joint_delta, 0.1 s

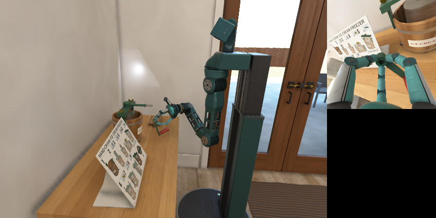R joints 54 -7 134 102 -88 102, 413 -54 219, 82 37 -43, -16 -59 -80, 23, tips 0 -20 151, 17 10 152, -17 10 151. Torso joints 561. Base. Camera 294 1113 710, 6 -94 -33, -100 -7 1

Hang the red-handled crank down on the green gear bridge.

R573471458598607406485t500522488i472483479m529483479 B500500500
